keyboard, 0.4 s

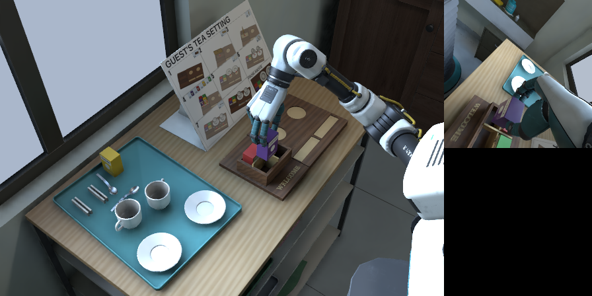R 106 886 889, 0 100 0, -61 0 -79, 45, tips 15 15 124, 24 75 126, 6 75 125, -10 42 56, -22 41 51. Base. Camera 1061, -1 72 69, 100 1 0

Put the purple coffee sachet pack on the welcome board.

> a1 f34 s1 q2 x15
